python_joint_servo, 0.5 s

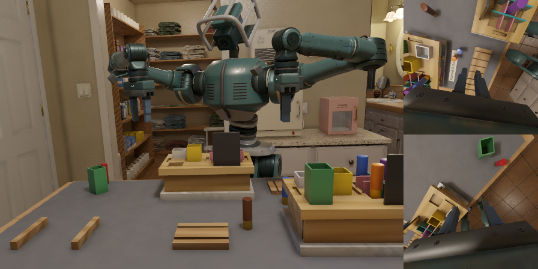R joints 111 35 -99 93 -73 93 70, 476 -151 245, 0 0 -100, -23 -97 0, 54. L joints 123 66 -107 113 -73 97 -19, 394 301 248, 0 -1 -100, -91 -42 0, 18. Torso joints 437. Base. Camera 1238 494 365, -86 -47 -18, -47 88 -4
right.servo_j([1.933, 0.617, -1.719, 1.631, -1.273, 1.619, 1.226])
right.gripper.move(0.054)
left.servo_j([2.139, 1.147, -1.871, 1.971, -1.270, 1.685, -0.334])
left.gripper.move(0.018)
torso.move(0.437)
base.move(0.000, 0.000, 0.000)

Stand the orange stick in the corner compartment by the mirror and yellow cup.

right.servo_j([1.823, 0.646, -1.764, 1.419, -1.365, 1.565, 0.981])
right.gripper.move(0.062)
left.servo_j([1.967, 1.178, -1.933, 1.863, -1.421, 1.534, -0.486])
left.gripper.move(0.041)
